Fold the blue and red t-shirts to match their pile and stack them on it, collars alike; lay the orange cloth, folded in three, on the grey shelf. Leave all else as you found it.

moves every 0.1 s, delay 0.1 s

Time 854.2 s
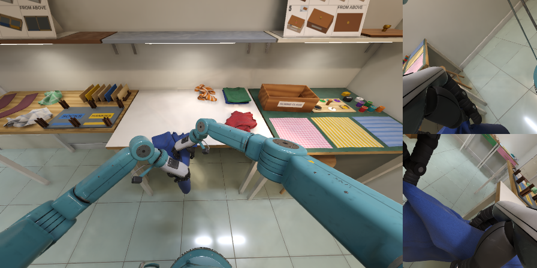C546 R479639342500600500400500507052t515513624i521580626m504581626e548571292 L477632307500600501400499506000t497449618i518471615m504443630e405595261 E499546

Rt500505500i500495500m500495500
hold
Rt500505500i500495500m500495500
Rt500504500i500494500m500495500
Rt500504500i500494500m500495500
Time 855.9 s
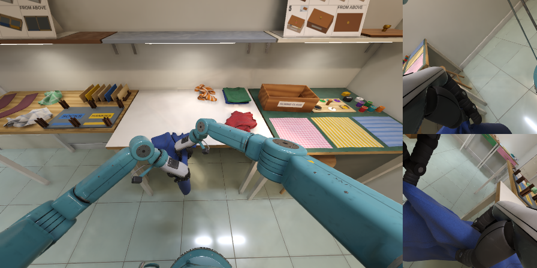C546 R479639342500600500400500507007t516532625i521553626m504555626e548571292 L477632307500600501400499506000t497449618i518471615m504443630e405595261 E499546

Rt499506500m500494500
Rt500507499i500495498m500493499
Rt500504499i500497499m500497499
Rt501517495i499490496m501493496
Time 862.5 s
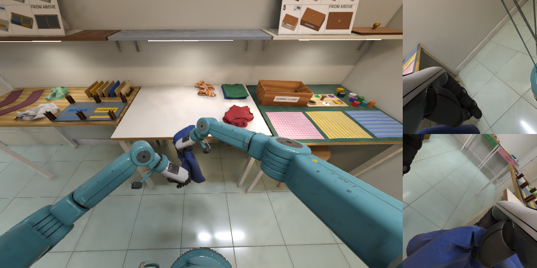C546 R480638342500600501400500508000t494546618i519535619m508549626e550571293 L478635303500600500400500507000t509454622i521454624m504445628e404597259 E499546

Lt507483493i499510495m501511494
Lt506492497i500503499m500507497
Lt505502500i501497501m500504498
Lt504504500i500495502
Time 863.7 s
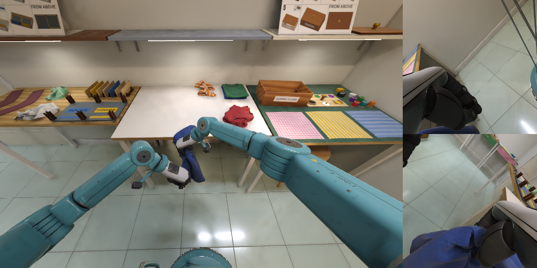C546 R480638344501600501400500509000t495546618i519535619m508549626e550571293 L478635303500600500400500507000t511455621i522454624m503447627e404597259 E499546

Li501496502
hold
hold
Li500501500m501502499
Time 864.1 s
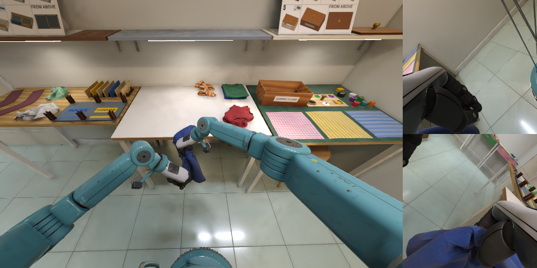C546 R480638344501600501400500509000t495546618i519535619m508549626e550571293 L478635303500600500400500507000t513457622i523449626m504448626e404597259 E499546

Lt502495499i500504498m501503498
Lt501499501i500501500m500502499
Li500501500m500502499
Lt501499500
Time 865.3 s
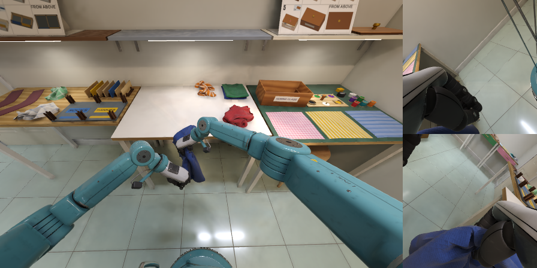C546 R480638344501600501400501509000t495546618i519535619m508549626e550571293 L478635303500600500400500507000t513457623i523451625m504449626e404597259 E499546

hold
hold
Li500499500
Lt502498499
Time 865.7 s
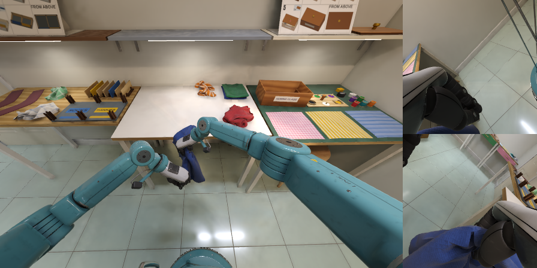C546 R480638344501600501400501509000t495546618i519535619m508549626e550571293 L478635303500600500400500507000t513458623i522452625m504449626e404597259 E499546

hold
L499499499t501499499i501498501m500501499
L494495501500498500500t501509501i502489503m500491501
L487491503500496500500t501527502i503470504m500475502
L481487506500494500500t501537502i501463502m500467501
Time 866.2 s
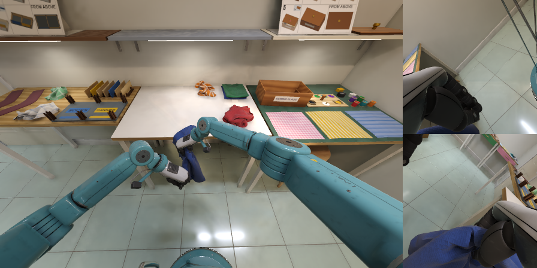C546 R480638344501600501400500509000t495546618i519535619m508549626e550571293 L476634304500600500400500505000t513462623i523448626m504445626e402596258 E499546

L476484509500492500500t500532500i501463499m500474499
L475482511500491500500t500519499i499478497m500486498
L475483513500490500500i498487497m500490498
L476486517500489500500t501503499i498493497
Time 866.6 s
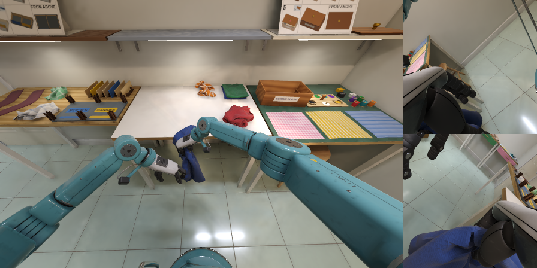C546 R480638344501600501400500509000t495546618i519535619m508549626e550571293 L466627308500600500400500493068t514496624i524412628m504415626e396592257 E499546

L478488521500489500500t501501500i498498498
L481490524501488499500t501500501
L482492526501488499500i499502499
L483493527501489499500t500499500
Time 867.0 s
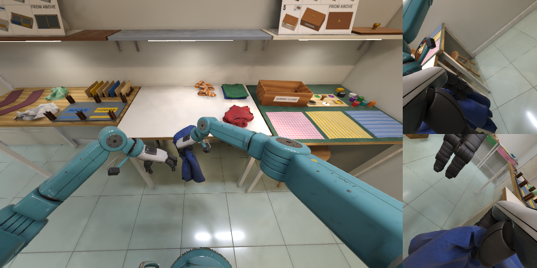C546 R480638344501600501400500509000t495546618i519535619m508549626e550571293 L457622318501600500403501476074t515498624i522409626m504410625e393589258 E499546

L485494528501490499500
L486495529501490498500
L488496529501490498500
L489496530502490498500
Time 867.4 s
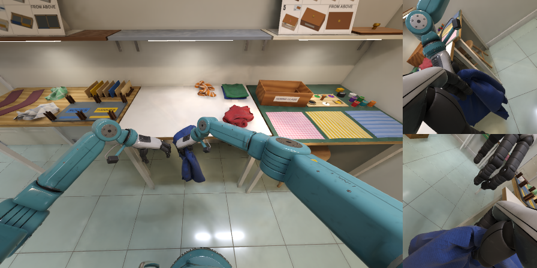C546 R480638344501600501400501509000t495546618i519535619m508549626e550571293 L451620331503600501408503461073t515497624i521409625m504409625e395587262 E499546

L491496530502490498500
L493497531502491498500
L494498530502492498500
L496499524501493499500
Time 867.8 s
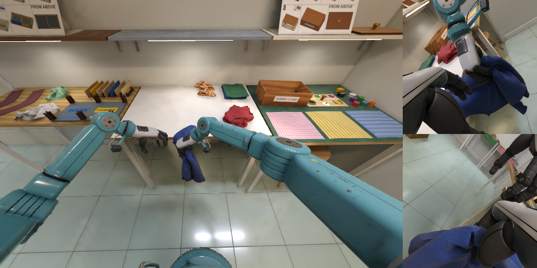C546 R480638344501600501400501509000t495546618i519535619m508549626e550571293 L447619344506600503414507449073t515497624i521409625m504409625e399586268 E499546

L498499516501495499500
L499499507
hold
hold
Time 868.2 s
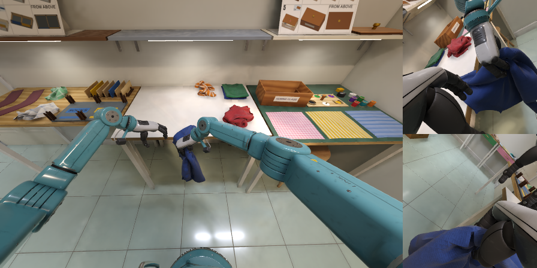C546 R480638344501600501400501509000t495546618i519535619m508549626e550571293 L446619351508600505417509444073t515497624i521409625m504409625e401585270 E499546

L500500499
hold
R498499497
R498498499499498500500
R498498501
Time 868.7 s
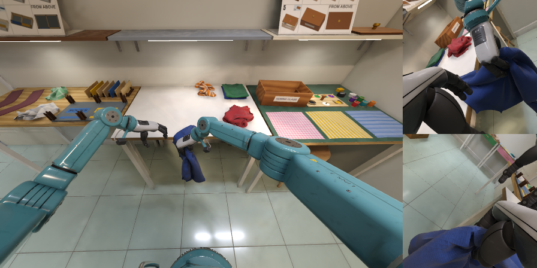C546 R480638344501600501400501508000t495546618i519535619m508549626e549570293 L446619351507600505417509444073t515497624i521409625m504409625e401585270 E499546

R499498501499498501500
R500498501
hold
hold
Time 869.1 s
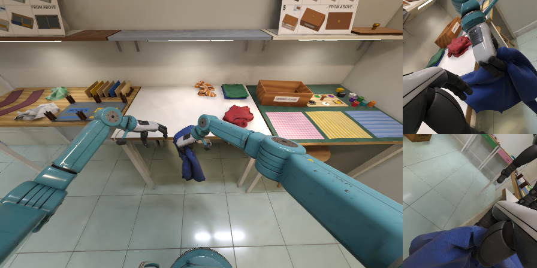C546 R480637345500600500400500507000t495547618i519535619m508549626e546570293 L446619351507600505417509444073t515497624i521409625m504409625e401585270 E499546

hold
hold
R499500497 B502500500
R499500495 B504500500
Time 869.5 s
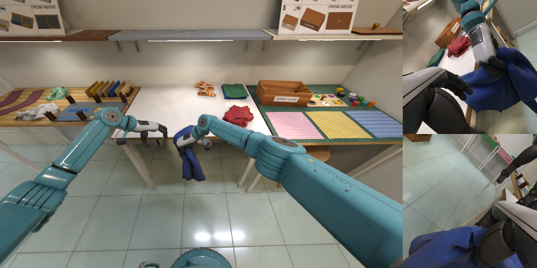C546 R480637345500600500400500507000t495547618i519535619m508549626e547570293 L446619351507600505417509444073t515497624i521409625m504409625e401585271 E499546

R499500493 B505500500
R499499491 B507500500
R499499489 B509500500
R500500488 B510500500
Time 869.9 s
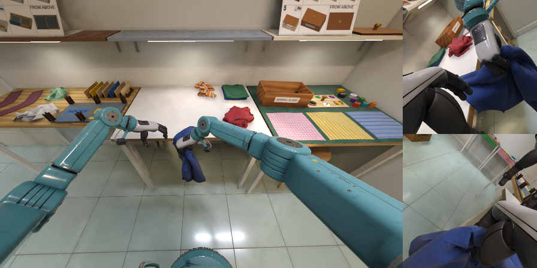C546 R480637342500600500400500507000t495547618i519535619m508549626e551571293 L446619351507600505417509444073t515497624i521409625m504409625e401585271 E499546

R499500486 B511500500
R499500485 B513500500
R499500484 B514500500
R500500483 B514500500
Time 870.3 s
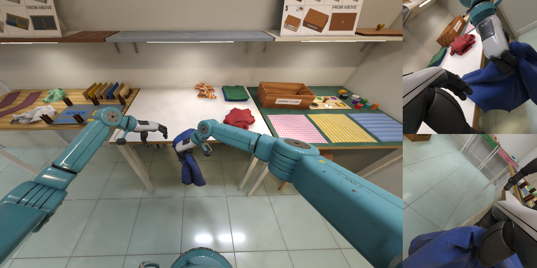C546 R480637337500600500400500507000t495547618i519535619m508549626e557572293 L446619351507600505417509444073t515497624i521409625m504409625e401585270 E499546

R500500482 B515500500
R499500481 B516500499
R499500482e511498501 B516500499
R500500482 B515500500
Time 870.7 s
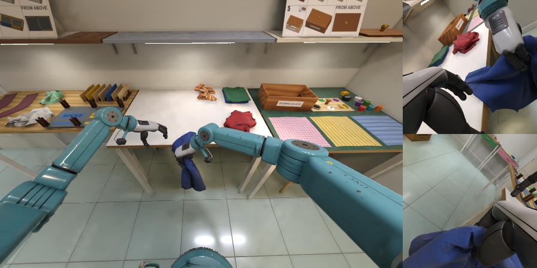C546 R480637330500600500400500507000t495547618i519535619m508549626e563572292 L446619351507600505417509444073t515497624i521409625m504409625e401585270 E499546

R500499482 B515500500
R500499482 B515500500
R499500483 B514500500
R499500484 B513500500
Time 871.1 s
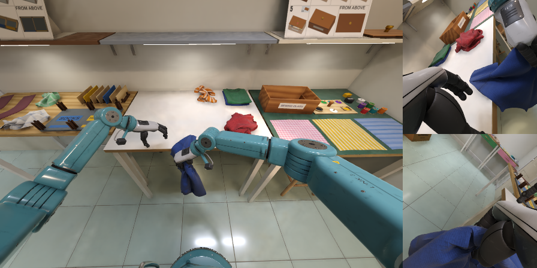C546 R480637323500600500400500507000t495547618i519535619m508549626e567572292 L446619351507600505417509444073t515497624i521409625m504409625e400585270 E499546

R500500485 B512500500
R500500486 B510500500
R499500488 B509500500
R499499490 B508500500
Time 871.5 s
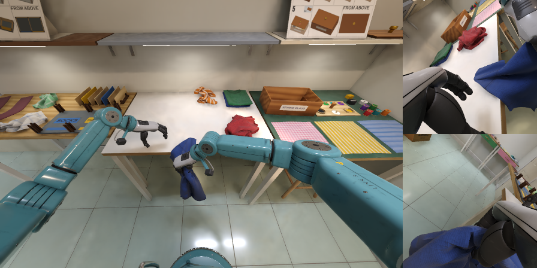C546 R480637318500600500400500507000t495547618i519535619m508549626e569573292 L446619351507600505417509444073t515497624i521409625m504409625e401585270 E499546

R499499492 B506500500
R500500494 B504500500
R499500495
hold
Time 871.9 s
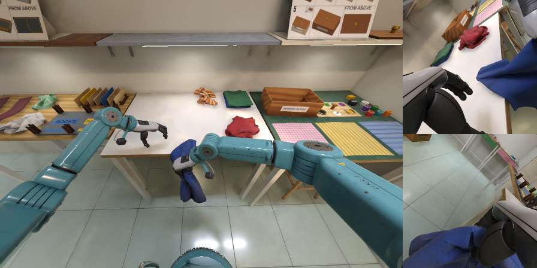C546 R481637316500600500400500507000t495547618i519535619m508549626e570573291 L446619351507600505417509444073t515497624i521409625m504409625e401585270 E499546

hold
hold
hold
R500500500500500500500 L506500500500503501500
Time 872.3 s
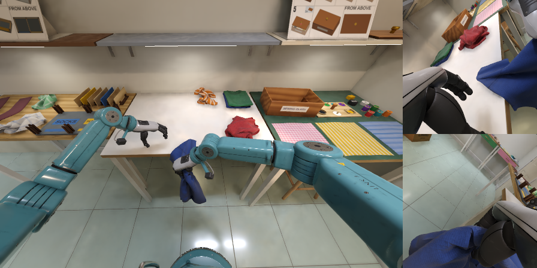C546 R481637316500600500400500507000t495547618i519535619m508549626e570573291 L446619351507600505417509444073t515497624i521409625m504409625e401585270 E499546

L512500500499507502500
L519500501499511503500
L523500501499514503500
L526501500498515503500
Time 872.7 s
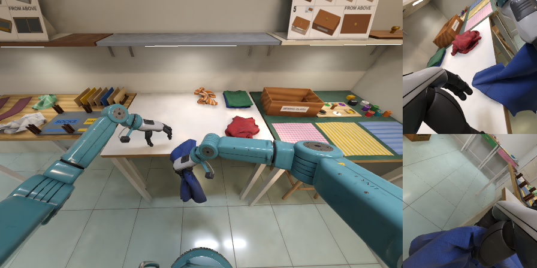C546 R481637316500600500400500507000t495547618i519535619m508549626e570573291 L454619351504600503410505457073t515497624i521409625m504409625e406583276 E499546

L526502500498515503500
L526503501499515503500
L526505501499514502500
L526506500500512501500
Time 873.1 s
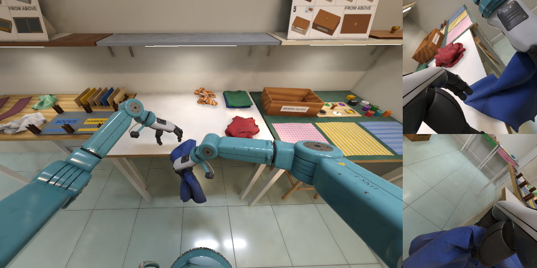C546 R481637316500600500400500507000t495547618i519535619m508549626e570573292 L465621351501600500402500478073t515497624i521409625m504409625e416580283 E499546

L524508500500511501500
L522512500500510500500
L519515501500508500500
L514514500500506500500
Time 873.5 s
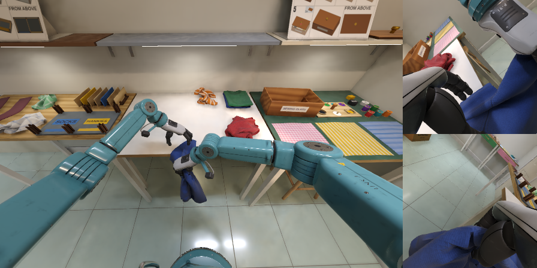C546 R481637316500600500400500507000t495547618i519535619m508549626e570573291 L474626351500600500400500493073t515497624i521409625m504409625e425578287 E499546

L509510500501504500500
L504505500
hold
hold
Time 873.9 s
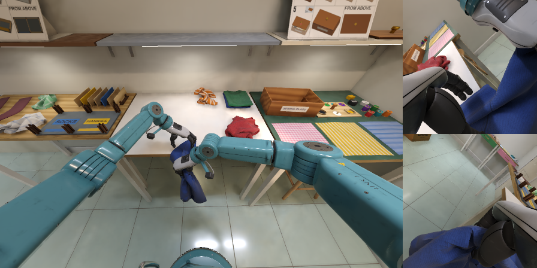C546 R481637316500600500400500507000t495547618i519535619m508549626e570573291 L477628351500600500400500496073t515497624i521409625m504409625e428578288 E499546

L501502500
L502504500
L503506501
L503507501
L502508501
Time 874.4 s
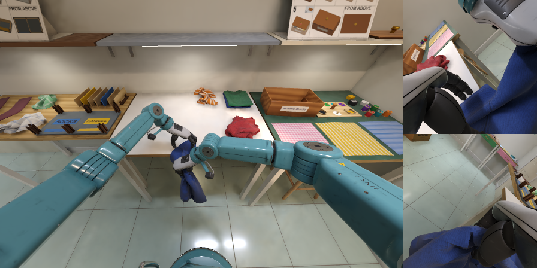C546 R481637316500600500400500507000t495547618i519535619m508549626e570573291 L478630352500600500400500496073t515497624i521409625m504409625e430578288 E499546

L501508500
L501508500
L501508500
L500507500
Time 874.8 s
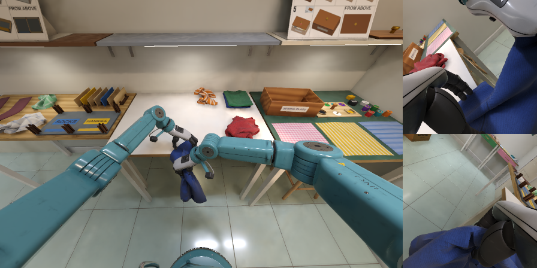C546 R481637316500600500400500507000t495547618i519535619m508549626e570573291 L478634352500600500400500496073t515497624i521409625m504409625e432578288 E499546

L500505500
L500502500
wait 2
Lt500494500i500506500m500505500
hold
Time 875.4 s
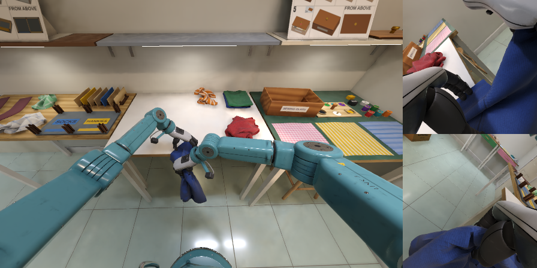C546 R481637316500600500400500507000t495547618i519535619m508549626e570573292 L478636352500600500400500496073t515497624i521410625m504410625e432579288 E499546

Lt500494500i500506500m500505500
Lt500494500i500506500m500505500
Lt500495500i500506500m500505500
Lt500495500i500505500m500505500
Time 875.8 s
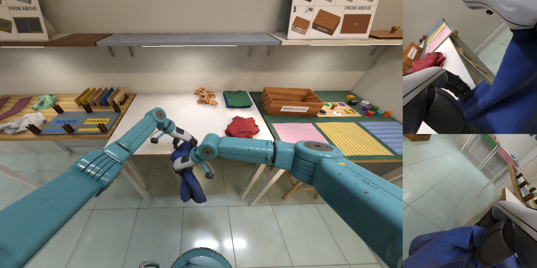C546 R481637316500600500400500507000t495547618i519535619m508549626e570573292 L478636352500600500400500496060t515491624i521417625m504415625e432579288 E499546

Lt500495500i500505500m500505500
Lt500495500i500505500m500505500
Li500505500
Lt500496500i500505500m500504500
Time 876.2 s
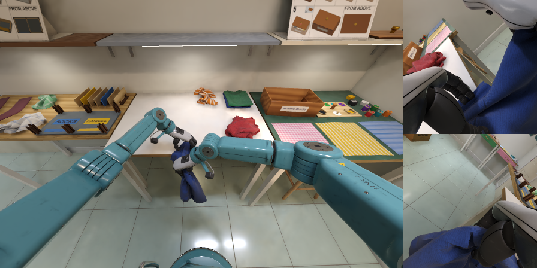C546 R481637316500600500400500507000t495547618i519535619m508549626e570573292 L478636352500600500400500496049t515486624i521422625m504421625e432579288 E499546

Lt500496500i500505500m500504500
Lt500496500m500504500
Lt500496500i500505500m500504500
Lt500496500m500504500
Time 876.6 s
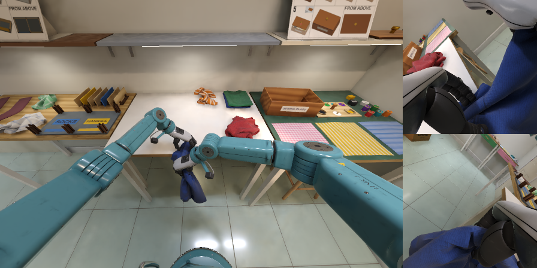C546 R481637316500600500400500507000t495547618i519535619m508549626e570573292 L478636352500600500400500496042t515483624i521427625m504425625e432579288 E499546

Lt500496500i500505500m500504500
Lt500496500i500505500m500504500
Lt500496500i500505500m500504500
Lt500496500i500505500m500504500
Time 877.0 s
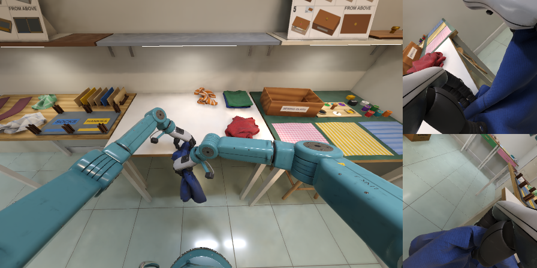C546 R481637316500600500400500507000t495547618i519535619m508549626e570573292 L478635352500600500400500496034t515479624i521432625m504429625e432578288 E499546

Lt500495500i500505500m500504500
Lt500495500i500506500m500505500
Lt500495500i500506500m500505500
Lt500495500i500506500m500505500
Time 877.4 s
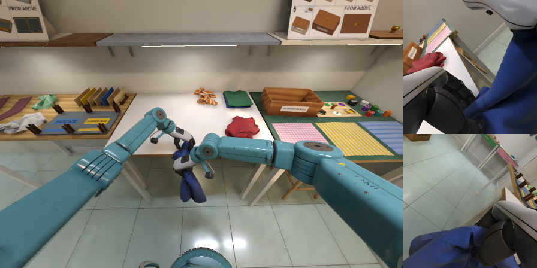C546 R481637316500600500400500507000t495547618i519535619m508549626e570573292 L478635352500600500400500496025t515475624i521437626m504434625e432578288 E499546

Lt500495500i500507500m500505500
Lt500495500i500507499m500505500
Lt500495500i500508499m500506500
Lt500494500i500508499m500506500
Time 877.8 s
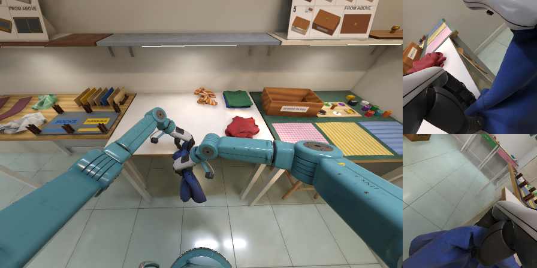C546 R481637316500600500400500507000t495547618i519535619m508549626e570573292 L479635352500600500400500496015t515471625i521442626m504438626e432578288 E499546

Lt500494499m500506499
Lt500493499i500508498m500507499
Lt500493499i500505499m500507499
Lt500498499i499503499
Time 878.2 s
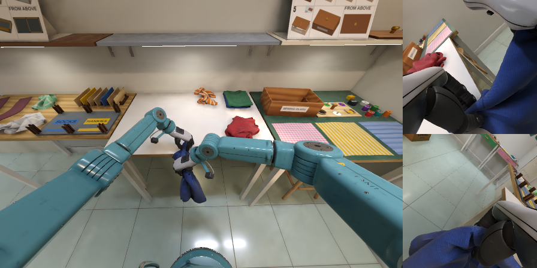C546 R481637316500600500400500507000t495547618i519535619m508549626e570573292 L479635352500600501400500496008t515468625i522447626m504443626e432578288 E499546

Lt500496499i499504499m500502499
Lt501484495i498512496m500506497
Lt503471490i498518492m501510495
Lt504464485i498523489m501512494
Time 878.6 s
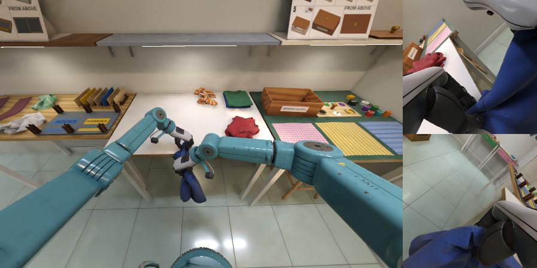C546 R481637316500600500400500507000t495547618i519535619m508549626e570573292 L479635352500600501400500496006t515468625i521449626m504445626e432578288 E499546

hold
Lm500511494
hold
Li498524488m500512494
Lt504466484
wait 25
R499497497 L499498498
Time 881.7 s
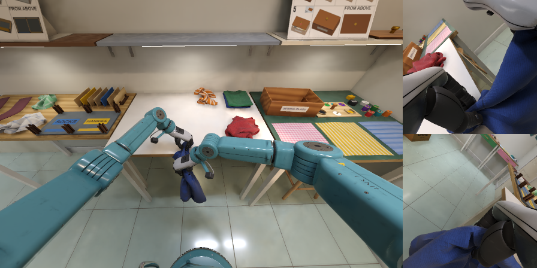C546 R481637316500600500400500507000t495547618i519535619m508549626e570573292 L479635352500600500400500496004t515466625i521448626m504447626e432578288 E499546

R499494495 L499495496
L499496497
hold
hold
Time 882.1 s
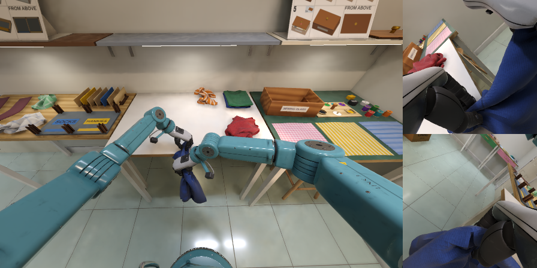C546 R481636316500600500400500507000t495547618i519535619m508549626e570572292 L478634351500600500400500496004t515466625i521448626m503446626e431579287 E499546

R500500496 L500498497
R500499494 L500498496
R500500493 L500499495
R500500493 L500499494
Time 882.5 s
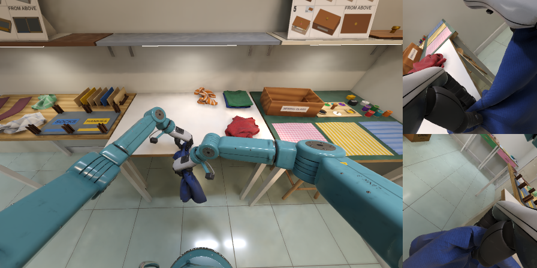C546 R481636314500600500400500508000t495547618i519535619m508549626e571572291 L479634350500600501400500496004t515466625i521448626m503446626e430580286 E499546

R499500494
R499500495
hold
L499499497
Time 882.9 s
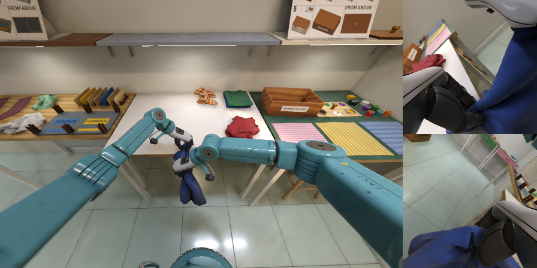C546 R481636314500600500400500507000t495547618i519535619m508549626e571573291 L479634350500600501400500496004t515465625i521448626m503446626e429580286 E499546

hold
R499500495 L499499495
R500500493 L499499493
R500499491 L499499493
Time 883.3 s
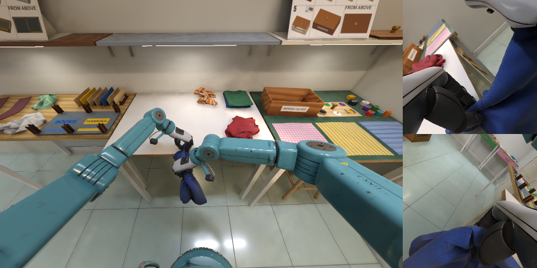C546 R481636313500600500400500508000t495547618i519535619m508549626e571573291 L479634349500600501400500496004t514465625i521448626m503446626e429581285 E499546

R499499491 L499499493
R499500493 L499499493t505466485
hold
hold
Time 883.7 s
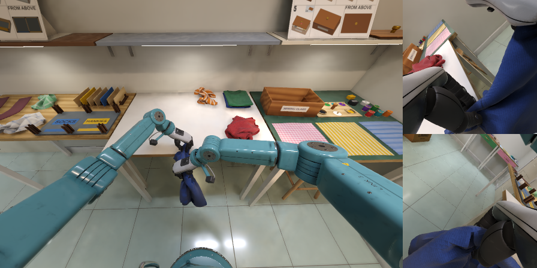C546 R481636312500600500400500508000t495547618i519535619m508549626e572573291 L479634348500600501400500496004t514465625i521448626m503445626e428582285 E499546

hold
R499499493 L499499493m502514493
R499499491 L500499491
R499500490 L499499490
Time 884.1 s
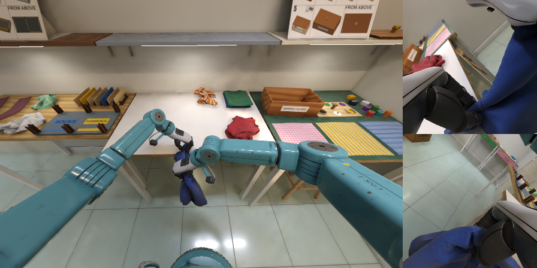C546 R481636311500600500400500508000t495547618i519535619m508549626e572573290 L479634348500600501400500496003t513465625i521448626m506446626e427582284 E499546

R499500490 L499498490
R499500491
L499499493
hold
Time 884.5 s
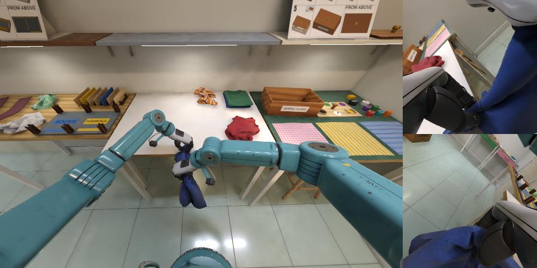C546 R481636310500600500400500508000t495547618i519535619m508549626e573573290 L479634347500600501400500496003t511465625i521449626m507446626e426583283 E499546

hold
R499499491 L499499492
R500499489 L499499490
R500500488 L499499489i498524488
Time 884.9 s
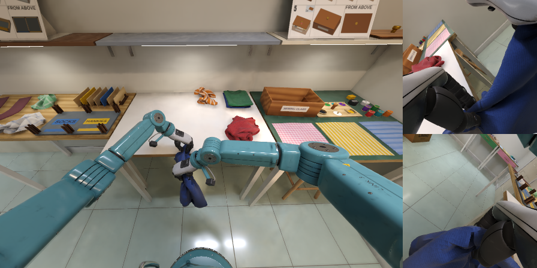C546 R481636309500600500400500508000t495547618i519535619m508549626e573573290 L479634346500600502400500496003t511465625i521449626m507446626e426584283 E499546

R499500488 L499498489
L499498490
Lt509466485
hold
